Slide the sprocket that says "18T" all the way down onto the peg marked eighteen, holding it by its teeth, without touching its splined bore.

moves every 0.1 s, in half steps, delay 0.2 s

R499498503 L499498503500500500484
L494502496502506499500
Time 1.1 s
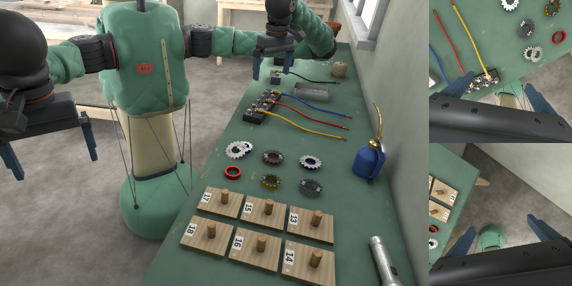C536 R429584347500600500411500455110e326581399 L548587468500600500411500455110e618586556

R499496503 L485508488504516500500
L475516477506526499500
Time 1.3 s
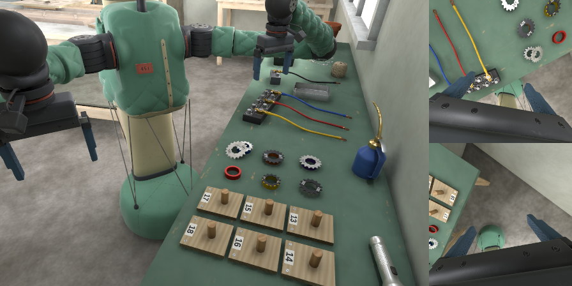C536 R429584347500600500411500455110e326581399 L547587468500600500411500455096e618586556

L469520471508534498500
Re511504495 L469520471510536497500e492436471
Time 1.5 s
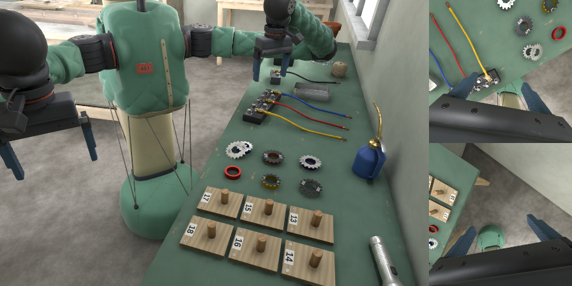C536 R429584347500600500411500455110e326581399 L545589465500600503406501465094e617587551

L469520471510536497500e491422473
L468520474508536498500e488448463
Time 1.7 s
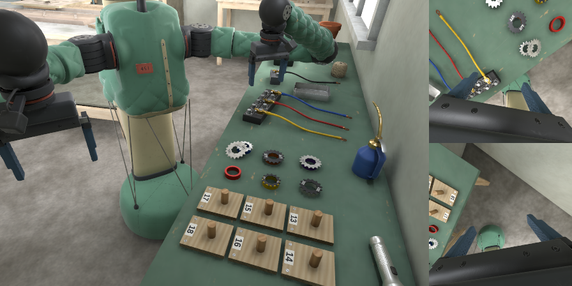C536 R429584347500600500411500455110e326581399 L542591462501600506403503474094e616587548

L467524472508536498500e482472448
L470522468508536498500e483470450
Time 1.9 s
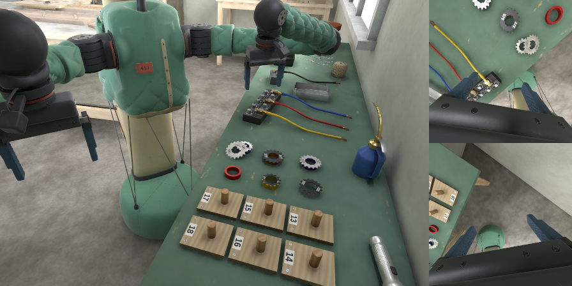C536 R429584347500600500411500455110e327581398 L539594459504600509401505487094e615578546

L473524469508534498500e482470451
L472524472510534497500e478466448
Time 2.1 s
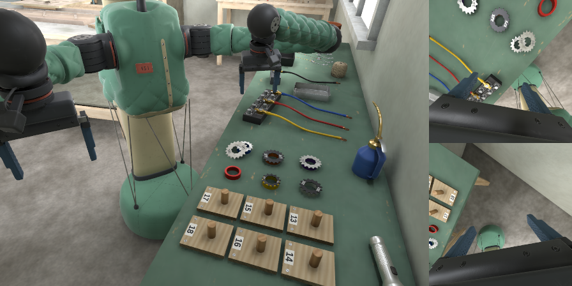C536 R429584347500600500411500455110e326581399 L535597455506599512400506504094e613572539

L470524473510536497500e478470448
L470524473508536498500e477470451
